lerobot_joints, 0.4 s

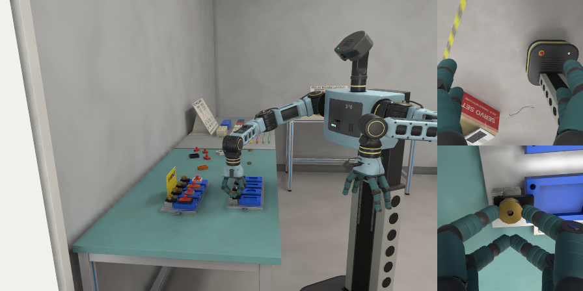R joints 74 14 -83 53 76 -83 -107, 586 -106 59, 0 0 -100, -83 55 0, 20, tips 19 -18 130, 19 19 131, -19 5 126, -19 -6 126. L joints 102 92 -97 119 -88 95 -63, 373 400 199, 0 0 -100, 0 -100 0, 112, tips 19 66 131, 19 -66 131, -19 -66 131, -19 66 131. Torso joints 767. Base. Camera 1130 1126 621, -35 -90 -25, -93 37 -3
{"right_j1.pos": 74.0, "right_j2.pos": 14.1, "right_j3.pos": -83.0, "right_j4.pos": 53.4, "right_j5.pos": 75.7, "right_j6.pos": -83.3, "right_j7.pos": -107.3, "right_grip.pos": 18, "right_thumb_x.pos": 18.7, "right_thumb_y.pos": -17.7, "right_thumb_z.pos": 130.0, "right_index_x.pos": 18.6, "right_index_y.pos": 18.5, "right_index_z.pos": 130.7, "right_middle_x.pos": -18.6, "right_middle_y.pos": 5.5, "right_middle_z.pos": 126.1, "right_ring_x.pos": -18.6, "right_ring_y.pos": -5.8, "right_ring_z.pos": 126.0, "left_j1.pos": 102.0, "left_j2.pos": 92.4, "left_j3.pos": -97.0, "left_j4.pos": 119.3, "left_j5.pos": -88.0, "left_j6.pos": 94.6, "left_j7.pos": -62.9, "left_grip.pos": 100, "left_thumb_x.pos": 18.6, "left_thumb_y.pos": 66.1, "left_thumb_z.pos": 131.0, "left_index_x.pos": 18.6, "left_index_y.pos": -66.1, "left_index_z.pos": 131.0, "left_middle_x.pos": -18.6, "left_middle_y.pos": -66.1, "left_middle_z.pos": 131.0, "left_ring_x.pos": -18.6, "left_ring_y.pos": 66.1, "left_ring_z.pos": 131.0, "t1.pos": 766.7, "forward.pos": 0.0, "left.pos": 0.0, "turn_left.pos": 0.0}

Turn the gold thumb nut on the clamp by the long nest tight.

{"right_j1.pos": 73.7, "right_j2.pos": 14.1, "right_j3.pos": -81.6, "right_j4.pos": 50.6, "right_j5.pos": 75.2, "right_j6.pos": -83.4, "right_j7.pos": -64.6, "right_grip.pos": 5, "right_thumb_x.pos": 18.7, "right_thumb_y.pos": -3.7, "right_thumb_z.pos": 125.0, "right_index_x.pos": 18.6, "right_index_y.pos": -4.0, "right_index_z.pos": 121.2, "right_middle_x.pos": -18.6, "right_middle_y.pos": -2.1, "right_middle_z.pos": 122.6, "right_ring_x.pos": -18.6, "right_ring_y.pos": 1.7, "right_ring_z.pos": 123.1, "left_j1.pos": 102.0, "left_j2.pos": 92.5, "left_j3.pos": -97.1, "left_j4.pos": 119.4, "left_j5.pos": -88.1, "left_j6.pos": 94.5, "left_j7.pos": -62.9, "left_grip.pos": 100, "left_thumb_x.pos": 18.6, "left_thumb_y.pos": 66.1, "left_thumb_z.pos": 131.0, "left_index_x.pos": 18.6, "left_index_y.pos": -66.1, "left_index_z.pos": 131.0, "left_middle_x.pos": -18.6, "left_middle_y.pos": -66.1, "left_middle_z.pos": 131.0, "left_ring_x.pos": -18.6, "left_ring_y.pos": 66.1, "left_ring_z.pos": 131.0, "t1.pos": 767.6, "forward.pos": 0.1, "left.pos": -0.1, "turn_left.pos": 0.0}
